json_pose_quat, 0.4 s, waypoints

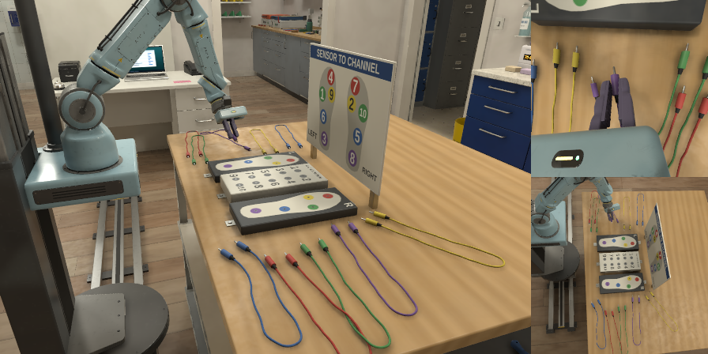R 493 29 68, 17 -59 -79, -96 -27 0, 11. Base. Camera 205 -1211 480, 28 87 -41, 95 -31 0
{"arm": {"position": [0.493, 0.029, 0.068], "rotation": [0.195, 0.752, -0.573, 0.259], "gripper": 0.011}, "base": [0.000, 0.000, 0.000]}

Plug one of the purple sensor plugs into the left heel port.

{"arm": {"position": [0.482, -0.005, 0.089], "rotation": [0.107, 0.781, -0.599, 0.142], "gripper": 0.000}}
